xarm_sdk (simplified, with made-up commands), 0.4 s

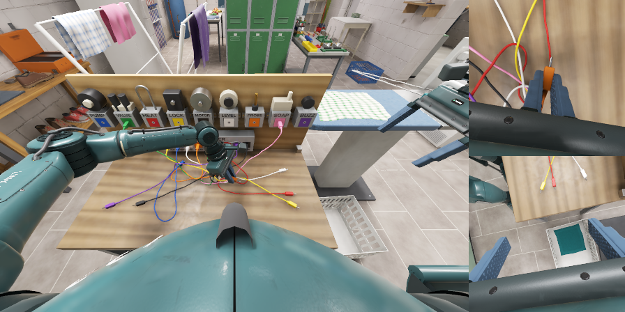R 380 -403 315, -3 43 -90, 100 1 -2, 110. L 427 10 90, -12 -35 -93, -94 35 -1, 12. Base. Head 0 49. Camera 108 0 578, 66 0 -75, 0 -100 0
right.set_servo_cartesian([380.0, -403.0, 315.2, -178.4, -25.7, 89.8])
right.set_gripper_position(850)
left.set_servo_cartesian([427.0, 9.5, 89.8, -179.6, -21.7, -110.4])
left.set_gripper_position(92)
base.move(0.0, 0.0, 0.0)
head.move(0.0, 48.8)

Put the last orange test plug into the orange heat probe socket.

right.set_servo_cartesian([380.0, -403.0, 315.3, -178.5, -25.7, 89.8])
left.set_servo_cartesian([444.4, -3.8, 110.3, -179.6, -22.2, -93.4])
left.set_gripper_position(0)
base.move(-0.1, 0.0, 0.0)
